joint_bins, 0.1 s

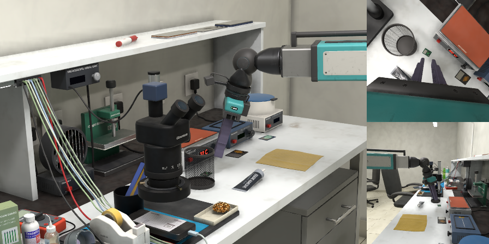R joints 73 88 58 1 -71 -16, 248 -624 820, 10 -27 -96, -84 -53 6, 24. Torso joints 580. Camera 1631 281 1347, -78 -58 -26, -59 81 -3

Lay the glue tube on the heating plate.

129 129 124 130 123 113 48 128
